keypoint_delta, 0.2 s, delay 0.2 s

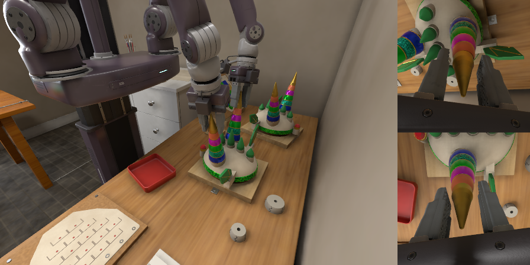R 34 252 450, 14 97 22, 92 -4 -40, 36. L 137 253 616, -14 97 -21, 85 23 47, 36. Base. Camera 1251, -1 51 86, 100 3 0

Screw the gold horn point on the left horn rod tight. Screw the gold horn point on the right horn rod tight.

R499501499506510451495488554 L500501501454499528545499471 B500500500
